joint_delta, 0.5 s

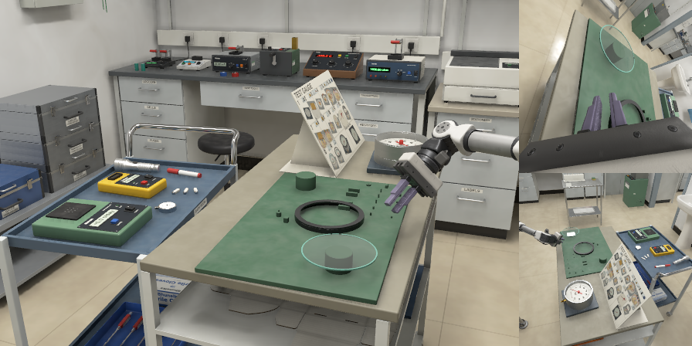R joints -86 96 95 127 -40 -89 15, 698 292 96, 47 64 -61, 65 21 73, 15. Torso joints 611. Base. Camera 549 1543 632, 34 -87 -35, -93 -36 -2

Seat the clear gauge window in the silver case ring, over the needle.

R447387595421875573278500 B500500500
